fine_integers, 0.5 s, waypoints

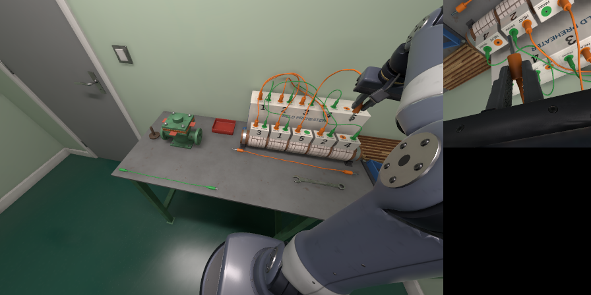R 515 -177 1193, 42 -12 -90, 30 95 1, 15. Base. Head 12 48. Camera 17 170 1453, 65 14 -74, 21 -98 0
51523,-17722,119304,4147,26599,-820,1543,0,0,0,2095,8380

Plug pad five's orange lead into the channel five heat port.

67474,-25683,120860,482,23239,-86,37,9,2,4,2099,8381
